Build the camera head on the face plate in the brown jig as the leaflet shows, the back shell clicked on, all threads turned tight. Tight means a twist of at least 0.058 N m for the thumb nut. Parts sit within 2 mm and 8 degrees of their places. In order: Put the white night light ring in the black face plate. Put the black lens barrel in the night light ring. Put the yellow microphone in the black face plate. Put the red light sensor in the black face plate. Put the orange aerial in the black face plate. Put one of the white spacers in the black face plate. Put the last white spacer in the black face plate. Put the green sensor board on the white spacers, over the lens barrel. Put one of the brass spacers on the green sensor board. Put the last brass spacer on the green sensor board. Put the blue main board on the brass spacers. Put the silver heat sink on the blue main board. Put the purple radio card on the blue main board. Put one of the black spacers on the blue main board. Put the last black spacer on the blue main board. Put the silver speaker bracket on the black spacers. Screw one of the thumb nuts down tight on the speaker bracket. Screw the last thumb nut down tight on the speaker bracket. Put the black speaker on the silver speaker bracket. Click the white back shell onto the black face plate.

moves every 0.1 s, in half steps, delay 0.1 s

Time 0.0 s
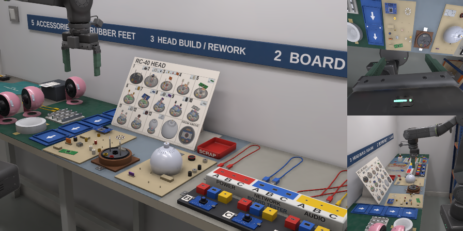C519 R427575579500600500589500454110e346490544

hold
B499496500
B495484500
R501500499 B490469500
B486457500
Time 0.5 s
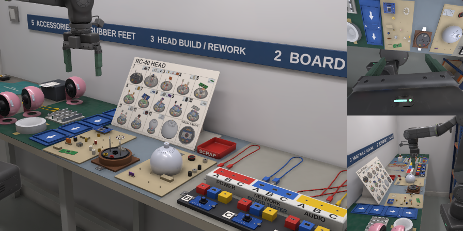C519 R432575575500600500589500455110e351490539

B484450500
B484448500
B486452500
B488461500
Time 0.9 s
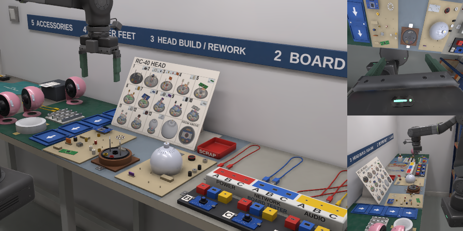C519 R449575557500600500589500454110e368490523

B491473500
B496488500
R494498503
hold
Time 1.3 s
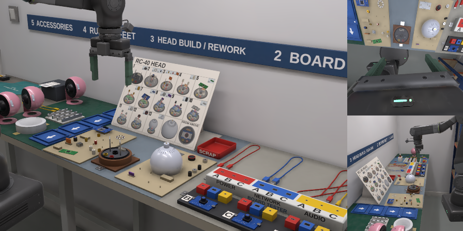C519 R454575552500600500589500454110e373490517

hold
hold
hold
hold
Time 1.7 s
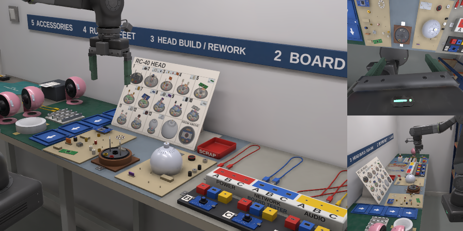C519 R454575552500600500589500454110e373490518

hold
R499500501500500500460
R499504507500502500460
R497512520500506500460
R497522534500508500500
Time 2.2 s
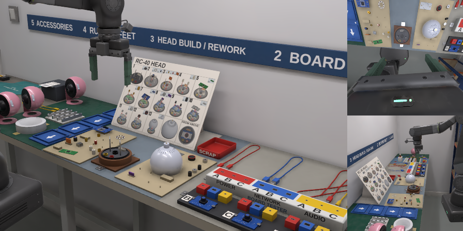C519 R454577554500600500588500453109e374490518

R497536559500514500460
R497550582500520500460
R495560598500524500475
R495566606501528499500
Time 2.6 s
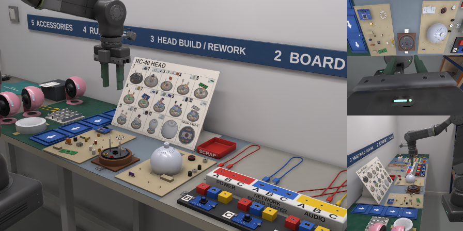C519 R454587571500600499580500441044e381492527

R495568609501528499500
R495570609501528499500
R495574606501528499500
R497578602503526500500
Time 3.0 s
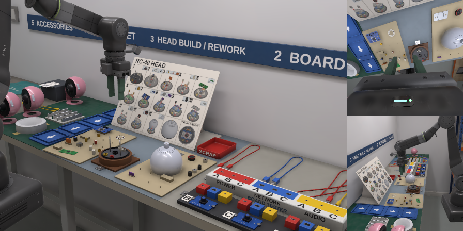C519 R453603595500600499566499425044e391497545

R495588589503522500500
R497598574500518500500
R497602542501512499500
R499600513503504500500
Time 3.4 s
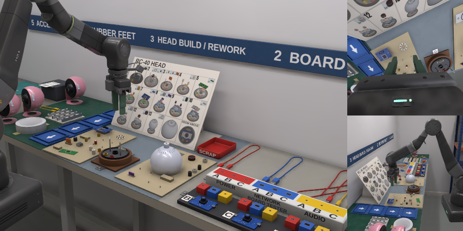C519 R452625611500600499555499416044e399508563

R499580499
R501558499
R499530499
R499510499
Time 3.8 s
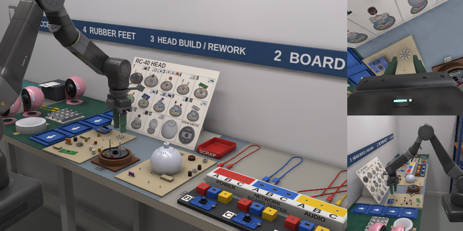C519 R452638611500600500555500416044e403513569

hold
hold
hold
hold
R499500499
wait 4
R499498499
R497496497
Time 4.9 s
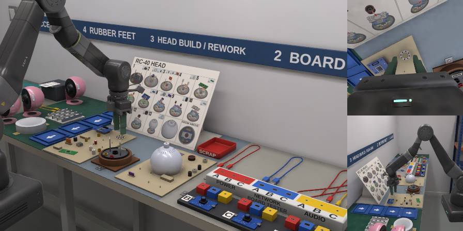C519 R452639611500600500555500416044e404513569

hold
hold
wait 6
R500514500
R500530500
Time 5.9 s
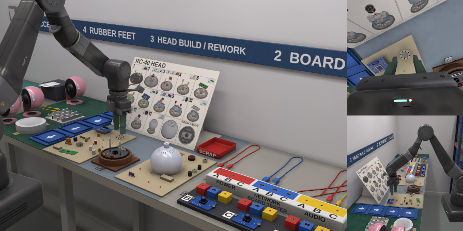C519 R452639611500600500555500416044e404514569

R500530500
R500520500
R499510499
hold
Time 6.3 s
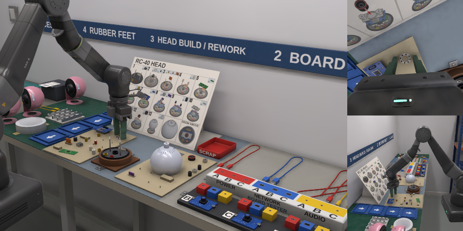C519 R452645612500600500555500416044e406516572

hold
R499498499500500500485
hold
hold
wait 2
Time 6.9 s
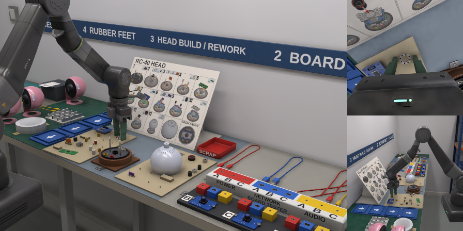C519 R452645611500600500555500416032e406516572

hold
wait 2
R499494499
R499488496500502500500
R500474477500506500500
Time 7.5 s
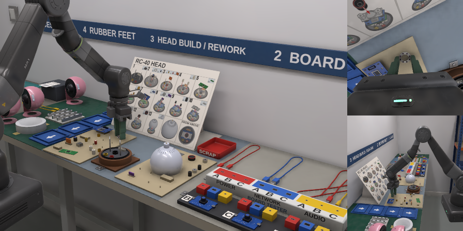C519 R452644611500600500554500416032e405516571

R502460453500512500500
R502450425500520500500
R503448404500526500500
R505446391500528500500
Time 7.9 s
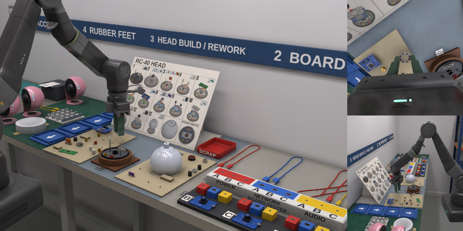C519 R453634596500600500542500409032e402507559

R503448387499530499500
R503450387497530500500
R503458393497528500500
R502476411500524500500
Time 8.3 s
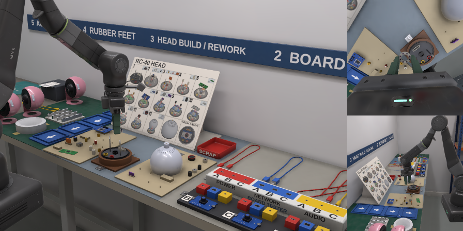C519 R454623571500600500521500402032e397498541

R500496432500518500500
R500506463497510500500
R500508489
hold
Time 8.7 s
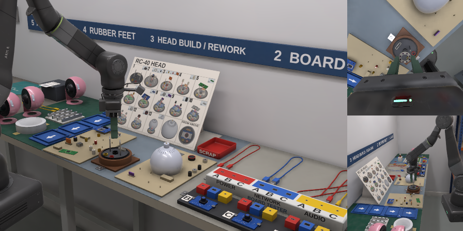C519 R454623562500600499512499401032e397497537

hold
hold
R499500499
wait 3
R496512499
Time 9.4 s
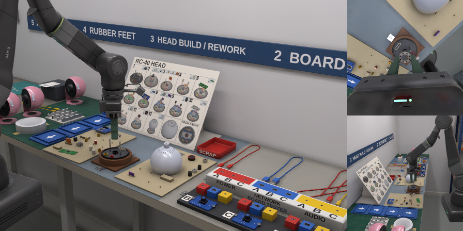C519 R454624562500600499512499401032e397497538

R494526500
R494534500500494497500
R493536499500486497500
R496534499500474500500
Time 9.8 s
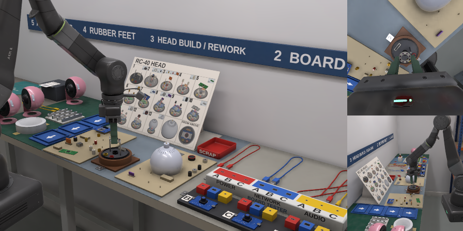C519 R453630562501600499515499401032e400499541

R499532499500466500500
R499526499500474500500
R497520497
R496514496
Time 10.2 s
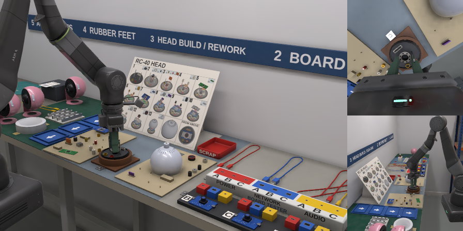C519 R454636562501600500534499406032e404502544

R494510497500498500500
R494506497
R494506497
hold
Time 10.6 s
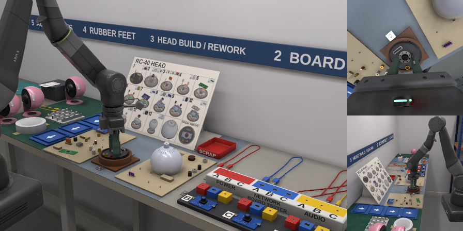C519 R454637562501600500535500406031e405502544

hold
hold
R493504496507500479500
R492504494516500459500
R486504494513500470500
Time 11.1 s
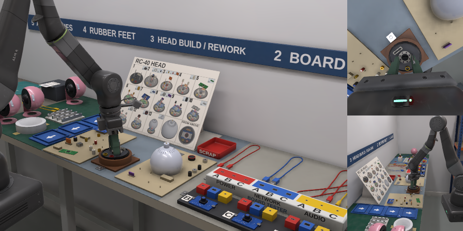C519 R454637562516599506534500406032e400499542

R483510494504498490500
hold
hold
R490514496
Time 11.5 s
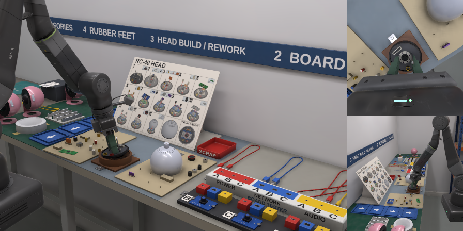C519 R454636562521598508534500406031e399499542

hold
R490516496
hold
hold
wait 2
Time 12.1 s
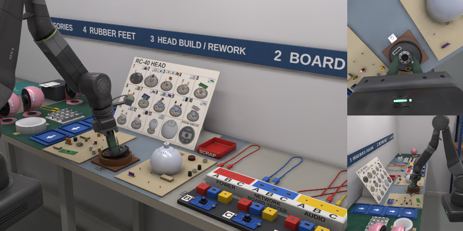C519 R454637562520598508534500406031e399499542

hold
hold
R489510494
R487504493
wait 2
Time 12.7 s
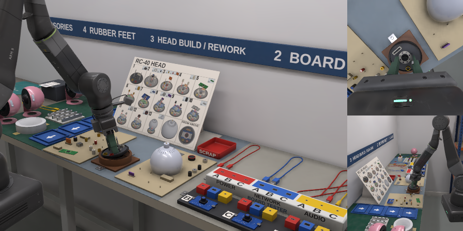C519 R454636562521597508534500406031e399499542

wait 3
R490504496
R492502497
R496500499
R497500500500500503500
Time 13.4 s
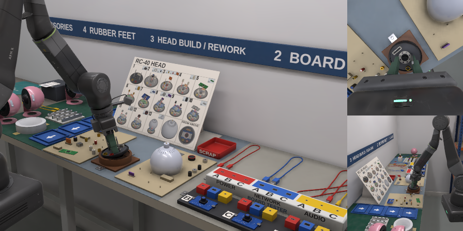C519 R454636562521597508535500406031e399499542

R499498499499502507500
R500498500496502510500
R500498500496502513500
R500500500494502514500
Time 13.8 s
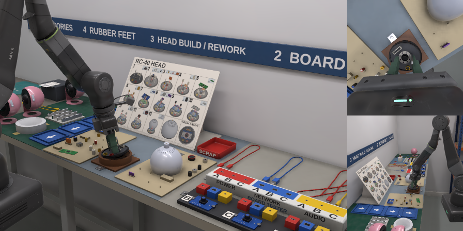C519 R454636562515599505534500406031e400499542

R499500499494500514500
R500498500496500513500
R500498500497502511500
R500498500497502511500
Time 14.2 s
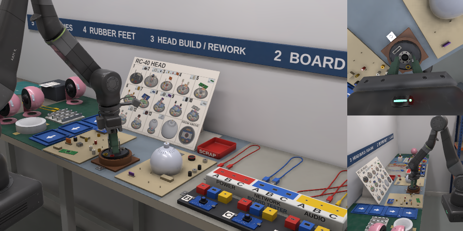C519 R454636562505600502533500406031e403501543

R499498499497500508500
R499500499499500504500
hold
hold
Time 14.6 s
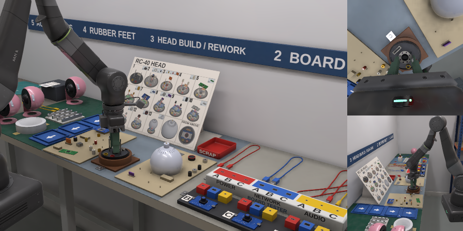C519 R454636562500600500533500405031e404501543

hold
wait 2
R499490501
R499480501
R499468501
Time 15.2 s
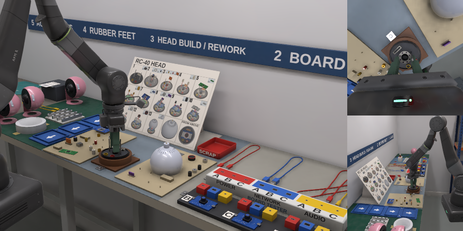C519 R454634562500600500532500405031e403501542

R497456500
R499446499
R499446504
R497464523500494500500
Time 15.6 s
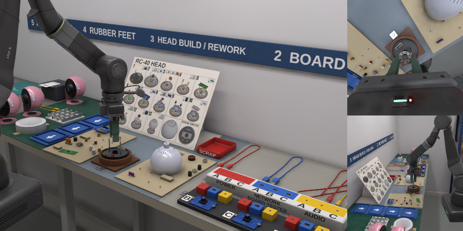C519 R454623563500600500532500405031e396497537

R496484547500488500500
R494504579499482501500
R492518603500476500500
R491526616500472500500
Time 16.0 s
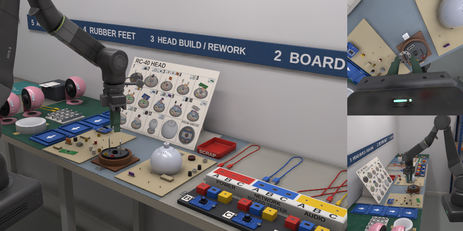C519 R453623579500600500545500411031e397499545

R491526619500472500500
R491528616501472499500
R490534603503474500500
R491550573501482501500
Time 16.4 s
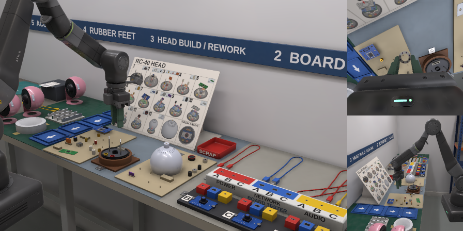C519 R451630604500600499563500422031e400507561

R497562542500490500500
R498554518
R497540503503498500500
R500524497
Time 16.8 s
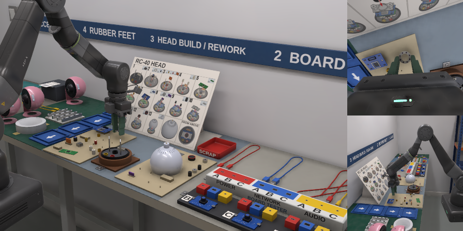C519 R451642610499600500567500425031e404514570

R500514497
R499508499
R499508499
hold
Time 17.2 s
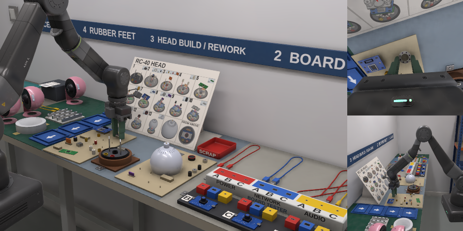C519 R451644610499600500567500425031e405516571

hold
hold
R499502499500500500513
hold
